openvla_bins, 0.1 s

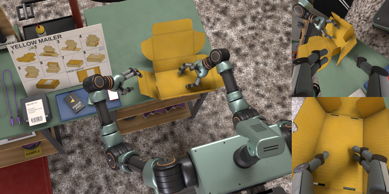R 194 -91 1868, -60 41 69, -37 -91 21, 60, tips 0 -38 145, 12 38 147, -12 39 147. L -51 -70 1712, 69 -6 72, -41 78 46, 63, tips 0 41 146, 12 -39 147, -12 -39 147. Base. Camera 2583, 4 -34 -94

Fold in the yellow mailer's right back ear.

128 128 128 128 128 128 144 128 128 128 128 128 128 128 128 128 134 125 129 112 129 116 129 128 128 128 128 128 128 128 128 128 128 128 128
